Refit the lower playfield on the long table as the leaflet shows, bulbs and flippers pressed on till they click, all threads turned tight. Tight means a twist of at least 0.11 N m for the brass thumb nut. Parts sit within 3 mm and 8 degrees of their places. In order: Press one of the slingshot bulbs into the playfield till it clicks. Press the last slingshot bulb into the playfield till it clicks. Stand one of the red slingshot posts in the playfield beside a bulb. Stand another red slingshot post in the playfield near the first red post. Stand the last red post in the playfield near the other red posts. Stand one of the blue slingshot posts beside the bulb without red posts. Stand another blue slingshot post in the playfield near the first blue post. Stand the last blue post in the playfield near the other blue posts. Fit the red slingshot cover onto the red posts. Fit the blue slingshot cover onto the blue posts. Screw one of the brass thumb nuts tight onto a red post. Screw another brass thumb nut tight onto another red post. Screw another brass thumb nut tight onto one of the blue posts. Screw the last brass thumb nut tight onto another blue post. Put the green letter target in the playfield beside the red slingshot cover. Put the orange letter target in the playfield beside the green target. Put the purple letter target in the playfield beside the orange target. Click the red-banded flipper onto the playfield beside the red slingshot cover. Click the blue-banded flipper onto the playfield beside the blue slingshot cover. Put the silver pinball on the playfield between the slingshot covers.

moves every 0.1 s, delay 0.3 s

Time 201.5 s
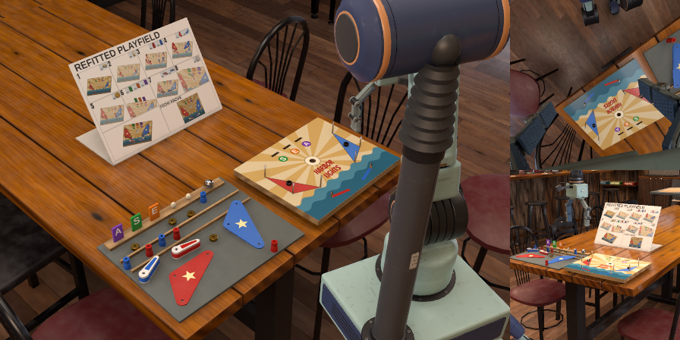C537 R575715583499600500410500457138e573607504

hold
B502499505
B507496518
B514492534
B520489549
B525487559
B527486565
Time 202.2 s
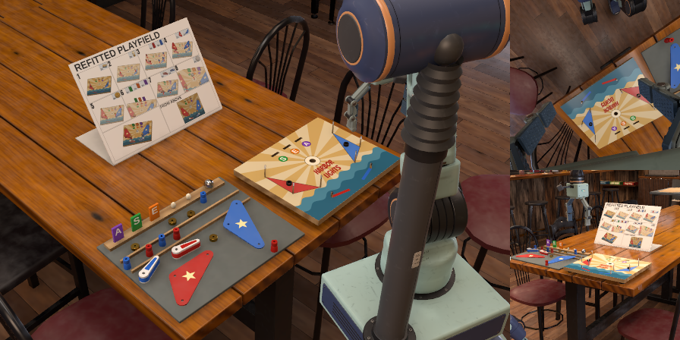C537 R571715585499600500412500453138e572607505

B527486566
B526487563
B522489553
B516492540
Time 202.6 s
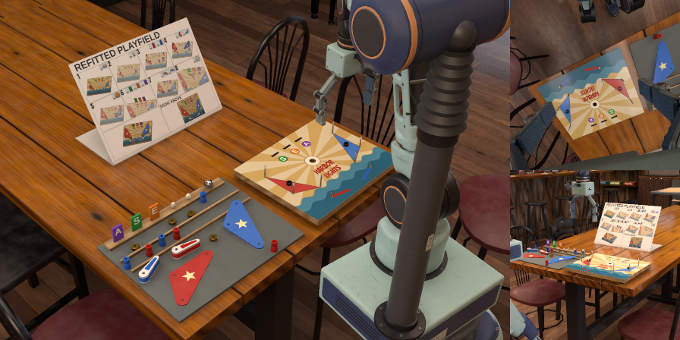C537 R550715594499600500422500438138e567607514

B510495524
hold
hold
hold
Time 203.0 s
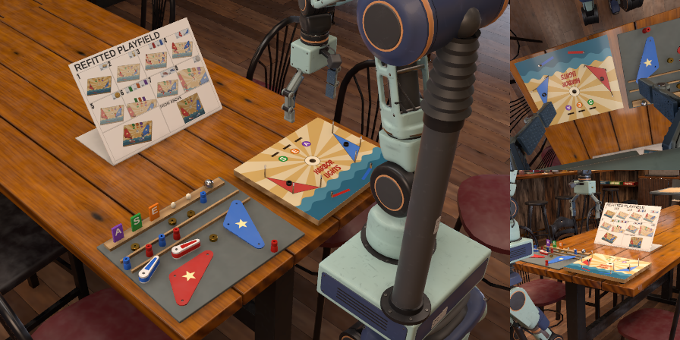C537 R532715598500600500432500427138e560607522

hold
hold
R494503500500500500460
R487507499500500500460
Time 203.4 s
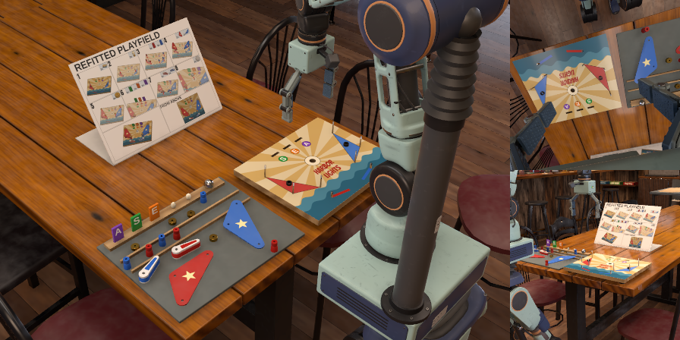C537 R532715598499600500432500427138e559607523

R475514498500500500460
R464520497500500500460
R454525496500500500460
R449528496501500500460
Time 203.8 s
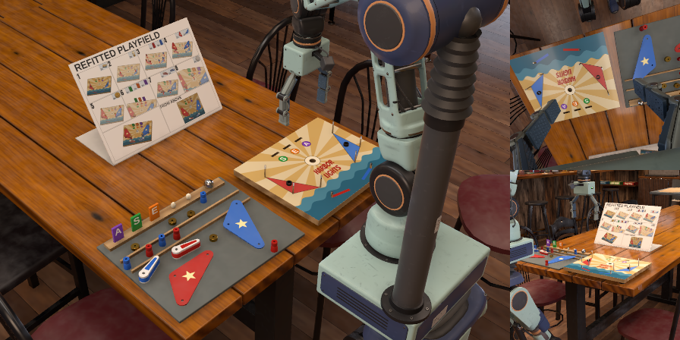C537 R528717597499600500432500427120e558607524

R448529494500500500460
R448528495500500501460
R447528496501500501471
R448528496
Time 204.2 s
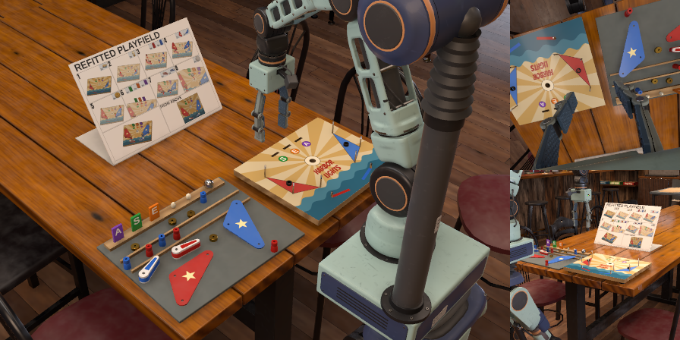C537 R507729595500600500432500427063e547612530

R448529495
R448530495
R451530496
R456530496
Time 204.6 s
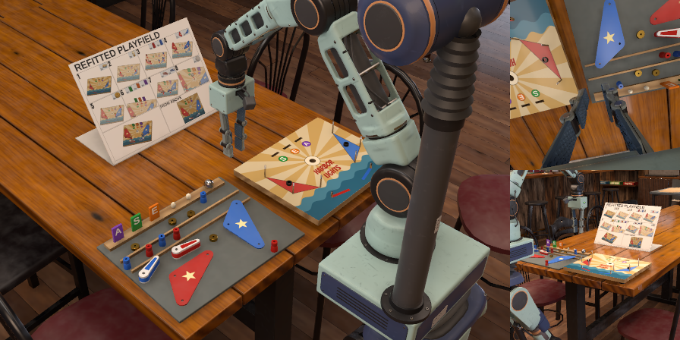C537 R484741593501600500432500427027e532621536

R464530497
R473528498
R483524499
R490521500
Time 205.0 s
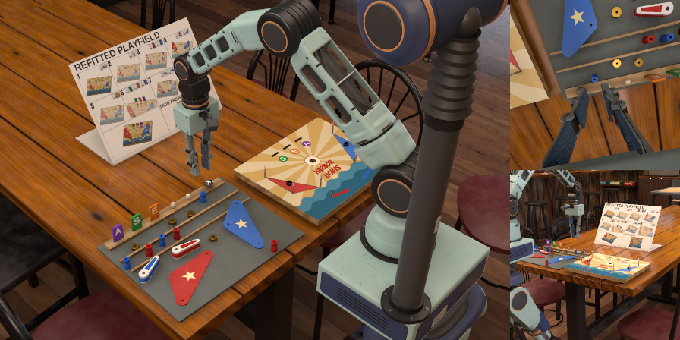C537 R464755590501600500432500427027e517634540

R496515500
R499509501
R500504500
hold
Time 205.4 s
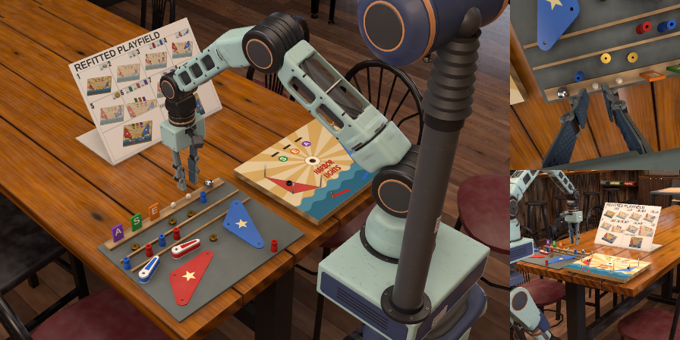C537 R457765589500600500432500427027e510644542

hold
hold
R501505500
R501511500500499500500
R500515500
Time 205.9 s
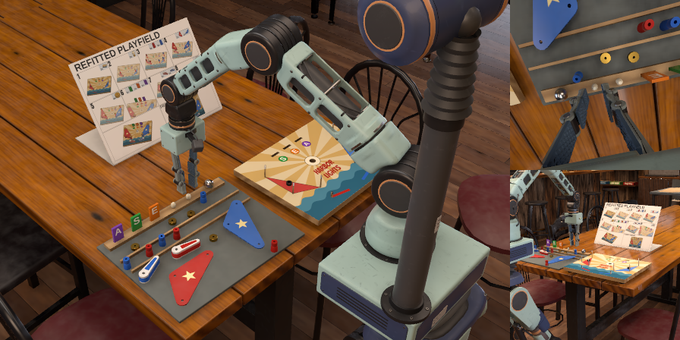C537 R457767589500600500432500427026e510645542

R500515500
R500512500
R500507500
hold
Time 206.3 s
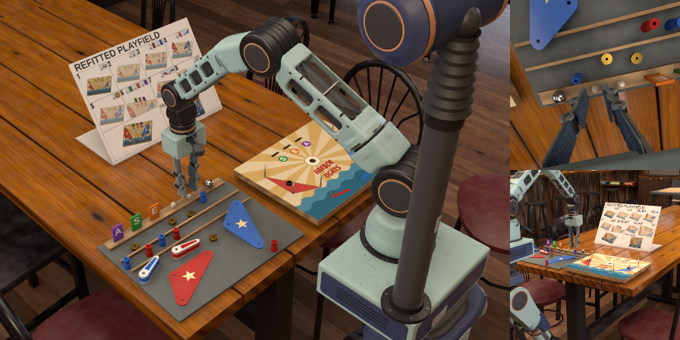C537 R457771590500600500432500426026e509647543

hold
R500500500500500500473
hold
hold
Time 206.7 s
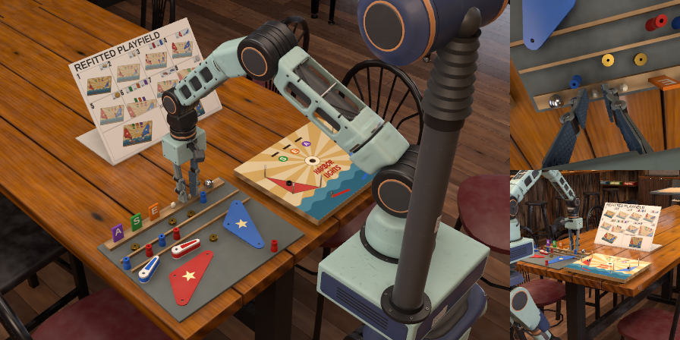C537 R457775589500600500432500426026e508649544

hold
hold
hold
hold
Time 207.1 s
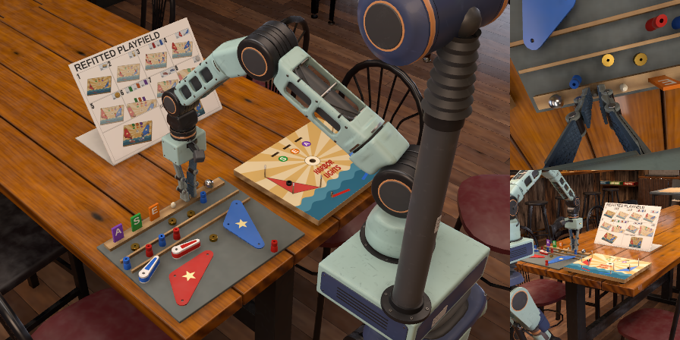C537 R457775589500600500432500426011e508649544

hold
R500492500
R500483500
R503469500
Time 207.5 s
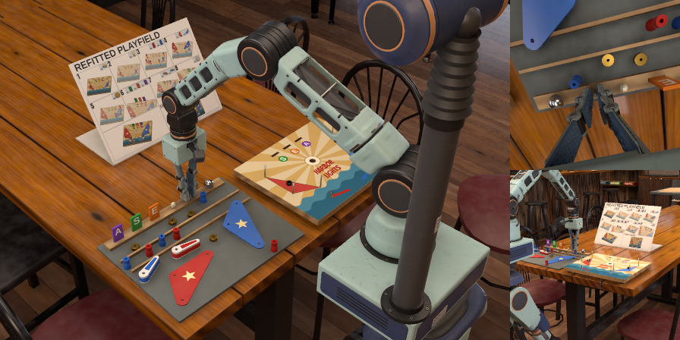C537 R457775589500600500432500426010e508649544

R509459502
R525461504
R541470507
R554482510
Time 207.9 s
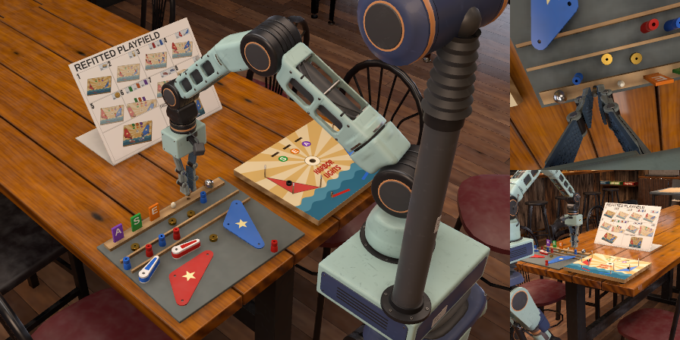C537 R457767590499600500432500426010e510644542

R561493511
R564499511
R563500511
R561501511e524488504
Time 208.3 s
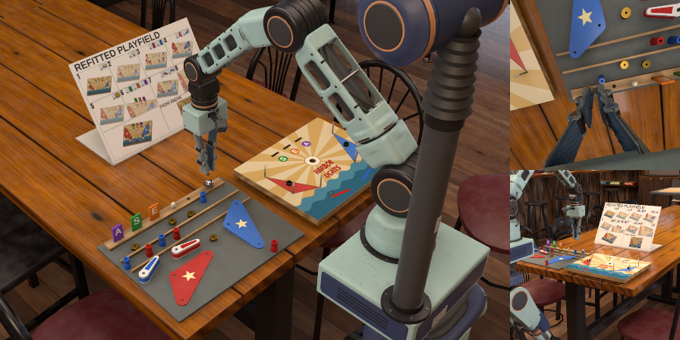C537 R473754593499600501432500426010e522631541

R557504510
R550507508
R542511507
R530515505
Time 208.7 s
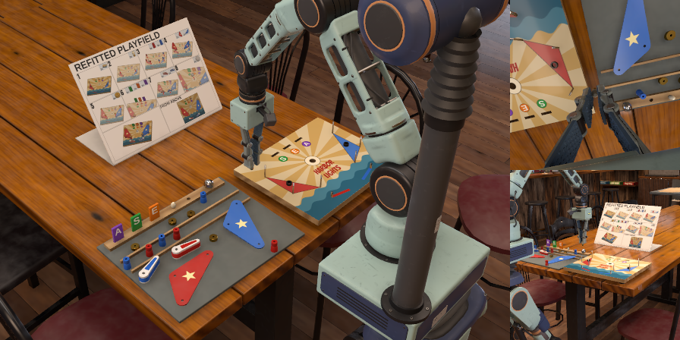C537 R501754598499600500432500426010e535623543

R519517503
R509515502
R503510501500500500500
R500505500
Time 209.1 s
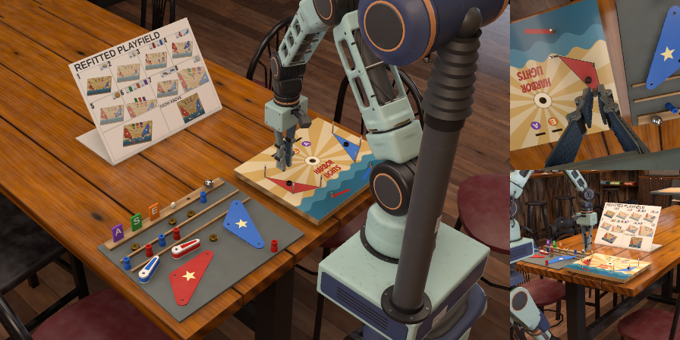C537 R520758601499600500432500426010e542622547

hold
R500500500
hold
hold
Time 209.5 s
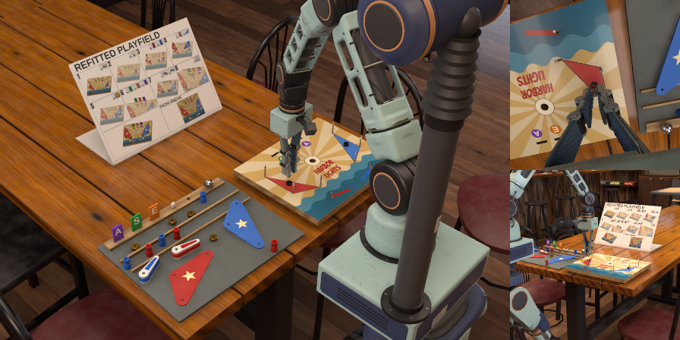C537 R522763602499600500432500426010e542624550

R501501501
R501503501
R501505501
R500506500
R500505500
R500506500
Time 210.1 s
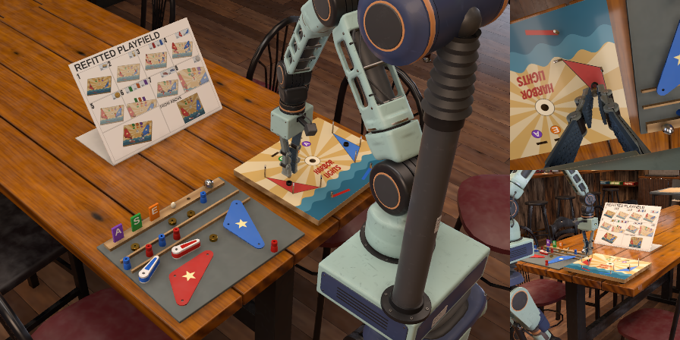C537 R523764602499600500432500426010e542625551

R500507500
R500507500
R500504500
hold
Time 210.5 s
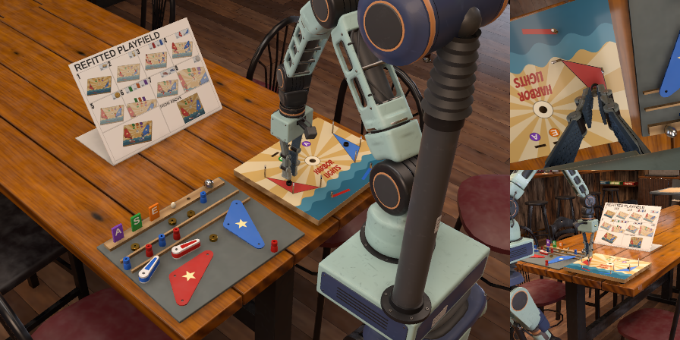C537 R523766602499600500432500426010e541626552

hold
R500503500
R500505500
R500507500
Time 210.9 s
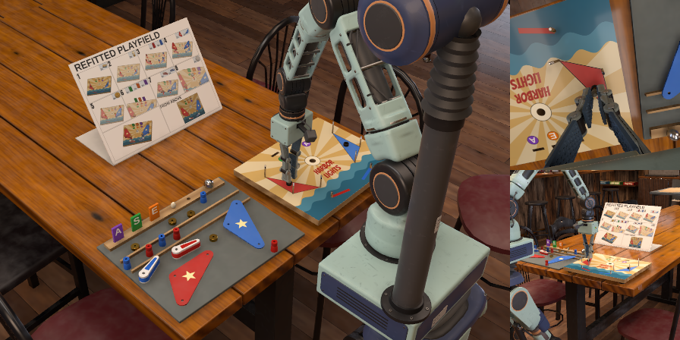C537 R523768602499600500432500426010e541627553

R500510500
R500514500
R500517500
R500517500
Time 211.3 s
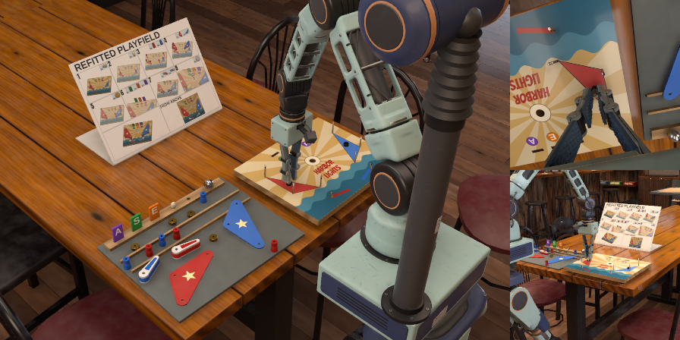C537 R523769602499600500432500426010e541628554

hold
hold
hold
R500512500
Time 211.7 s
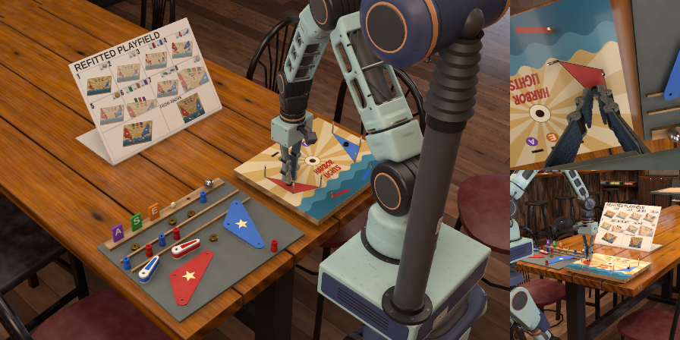C537 R523769602499600501432500426011e540628554

R500509500
R500505500
R500502500
hold
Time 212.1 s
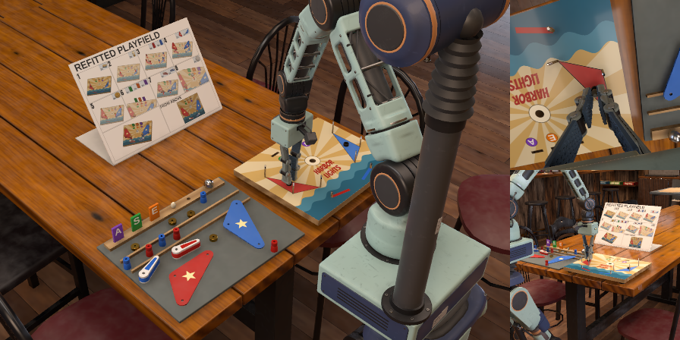C537 R523770602499600501432500426011e540628554

R500501500499500500516
hold
hold
hold
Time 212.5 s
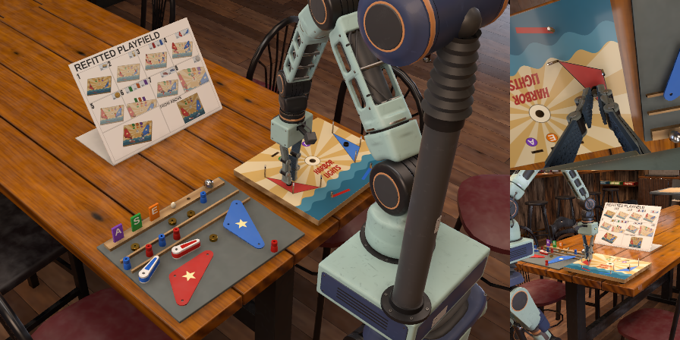C537 R523770602499600500432500426011e540628554

R500499500
R500493500
R500486500
R498478499
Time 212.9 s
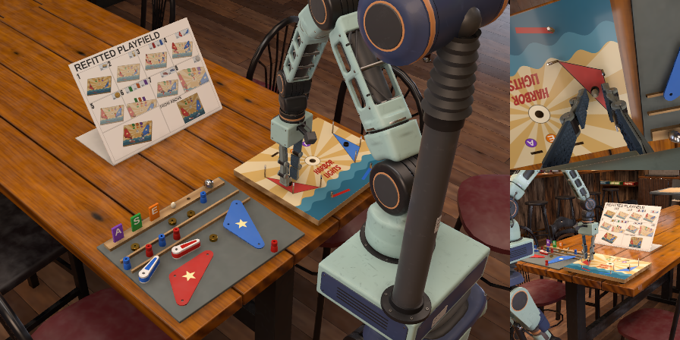C537 R523770602499600500432499426027e541628554

R494475498
R480479495
R464486491
R450494487
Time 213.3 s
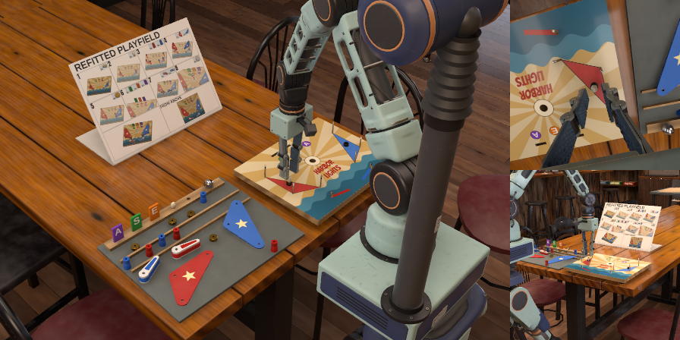C537 R522762602499600500432499426027e542625551

R441498484
R437499483
R437499483501501500500
R438500483
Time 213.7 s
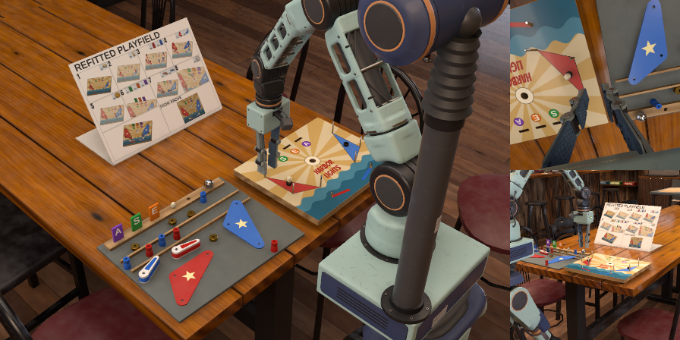C537 R505757597500600499432499426027e537623545

R439501483
R440503484
R443505485
R451510487
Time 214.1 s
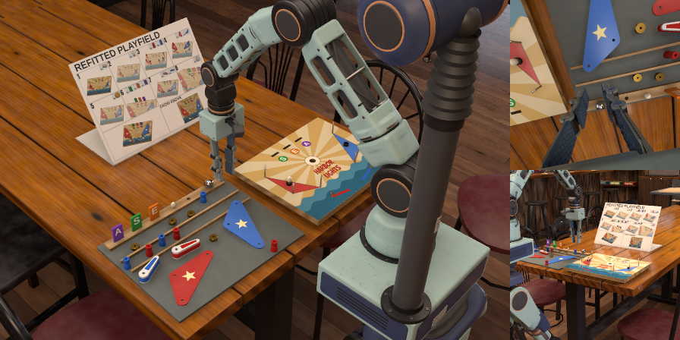C537 R477757589500600500432500427027e524629540

R460515489
R473520493
R485521496
R494517499
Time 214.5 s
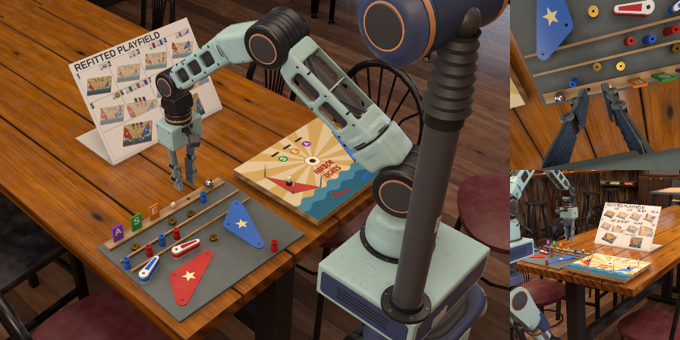C537 R454760582500600500432500427027e511639537

R498510500
R500505500
hold
hold
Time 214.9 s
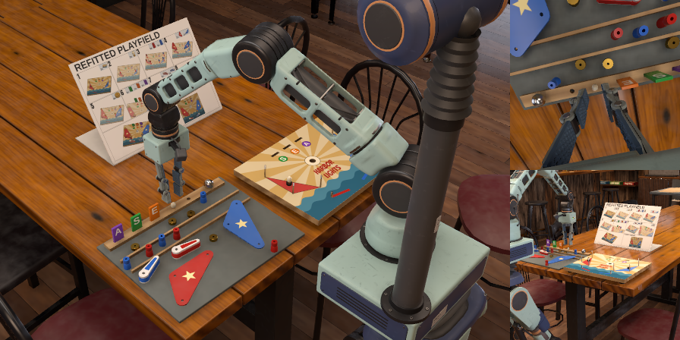C537 R448768580500600500432500427027e505647538

hold
R500504500
R500509501e496505499
R500512501
R500512500
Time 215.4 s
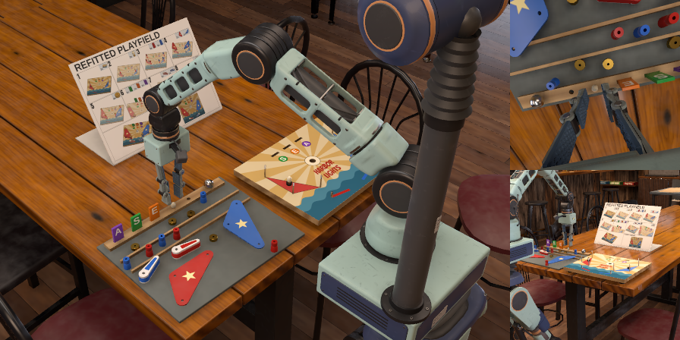C537 R448769580500600500432500427027e505647538

R501509500
R500506500
hold
hold
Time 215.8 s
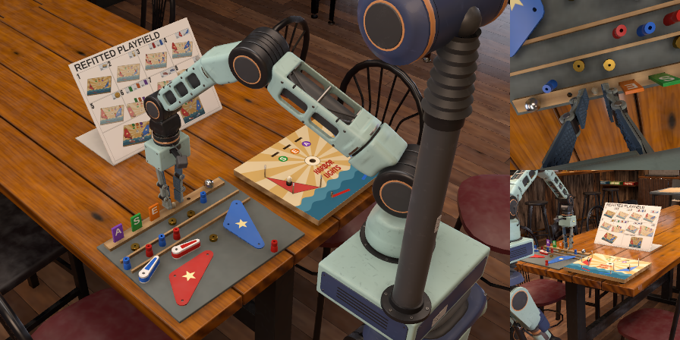C537 R448773581500600500432500427027e504650538

R500500500500500500473
hold
hold
hold
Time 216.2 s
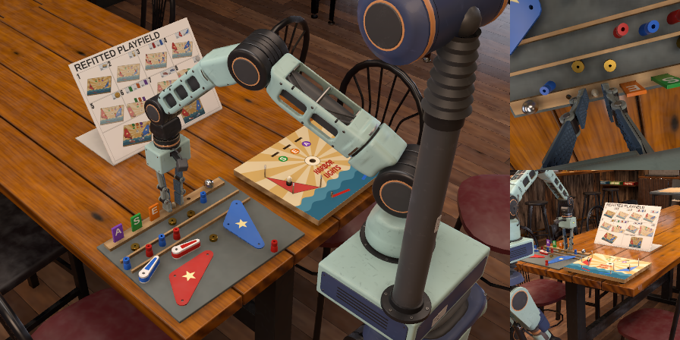C537 R448775581500600500432500427027e503651538

hold
hold
hold
hold
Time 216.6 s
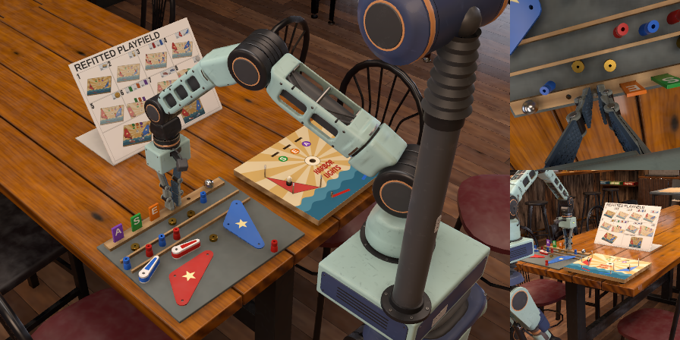C537 R448775581500600500432500427011e503651538

R500493500
R501483500
R503469502
R507459505
